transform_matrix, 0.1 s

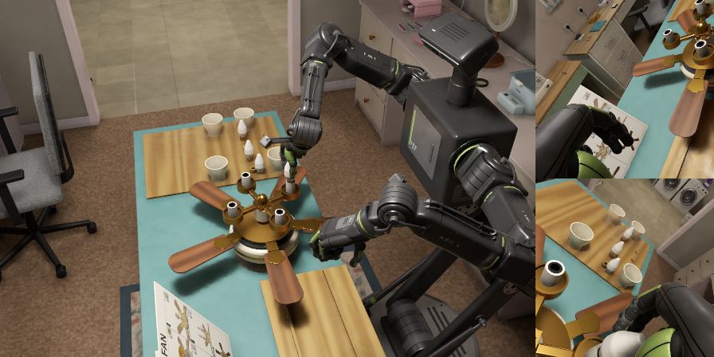R 433 -91 272, 1 0 -100, 3 -100 0, 26, tips 15 24 124, 24 65 125, 6 66 126, -10 43 56, -22 42 50. L 433 346 368, 0 -1 -100, -82 57 0, 49, tips 15 -15 124, 24 -78 125, 6 -79 126, -9 -40 66, -22 -39 60. Base. Camera 709 1088 1220, -14 -77 -63, -98 21 -4
right matrix: 0.999 0.032 0.007 0.433 0.033 -0.999 -0.001 -0.091 0.007 0.002 -1.000 0.272; gripper: 0.026; thumb: 0.015 0.024 0.124; index: 0.024 0.065 0.125; middle: 0.006 0.066 0.126; ring: -0.010 0.043 0.056; little: -0.022 0.042 0.050
left matrix: -0.569 -0.822 0.001 0.433 -0.822 0.569 -0.006 0.346 0.004 -0.004 -1.000 0.368; gripper: 0.049; thumb: 0.015 -0.015 0.124; index: 0.024 -0.078 0.125; middle: 0.006 -0.079 0.126; ring: -0.009 -0.040 0.066; little: -0.022 -0.039 0.060
base: 0.000 0.000 0.000

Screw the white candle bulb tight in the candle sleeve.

right matrix: 0.999 0.050 0.010 0.433 0.050 -0.999 0.006 -0.092 0.010 -0.006 -1.000 0.272; gripper: 0.012; thumb: 0.015 0.029 0.123; index: 0.024 0.063 0.124; middle: 0.006 0.063 0.124; ring: -0.010 0.044 0.055
left thumb: 0.015 -0.014 0.124; little: -0.021 -0.039 0.059
